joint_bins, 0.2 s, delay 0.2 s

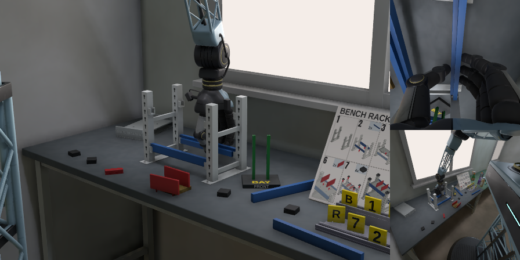R joints 57 83 15 79 -39 21 15, 549 -503 57, 4 0 -100, 83 -55 3, 19, tips 0 -22 175, 30 20 177, 0 20 178, -30 20 178. Torso joints 782. Camera -1200 -755 604, 95 17 -27, 17 -99 -1

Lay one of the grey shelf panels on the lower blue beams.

128 128 128 129 128 128 128 55 128 128 128 128 128 128 128 128 128 128 128 128 128
